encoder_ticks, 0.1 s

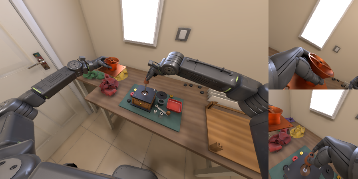R joints 91 30 -85 99 64 -60 80, 576 15 242, -3 44 -90, 100 6 0, 6, tips 13 26 104, 13 51 105, 6 38 53, -9 35 47, -18 35 43. L joints 56 62 -52 85 142 -29 7, 626 251 290, 15 -96 -23, -98 -12 -15, 63, tips 12 1 105, 16 -81 106, 3 -67 106, -10 -72 102, -24 -87 86. Torso joints 701. Base. Camera 136 16 574, 70 12 -71, 18 -98 0
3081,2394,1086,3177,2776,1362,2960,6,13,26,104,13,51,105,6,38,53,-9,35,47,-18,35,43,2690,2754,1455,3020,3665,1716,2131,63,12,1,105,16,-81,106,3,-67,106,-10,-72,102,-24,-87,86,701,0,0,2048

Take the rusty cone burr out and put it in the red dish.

3114,2436,1119,3186,2843,1333,2909,0,14,40,99,15,37,100,6,38,53,-9,35,47,-18,35,43,2687,2754,1455,3021,3666,1718,2128,48,14,-14,106,17,-80,106,4,-59,104,-10,-72,102,-25,-87,86,703,0,0,2048
